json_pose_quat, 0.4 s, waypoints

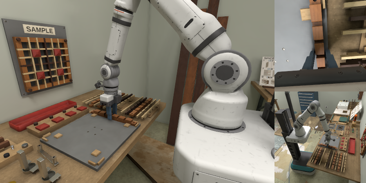R 492 -84 22, 0 0 -100, -14 -99 0, 30. Base. Camera 163 480 361, 31 -90 -31, -94 -33 1
{"arm": {"position": [0.492, -0.084, 0.022], "rotation": [0.001, -0.997, 0.071, 0.001], "gripper": 0.030}, "base": [0.000, 0.000, 0.000]}

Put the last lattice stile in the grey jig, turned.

{"arm": {"position": [0.491, -0.085, 0.039], "rotation": [0.001, -0.997, 0.075, 0.001]}}
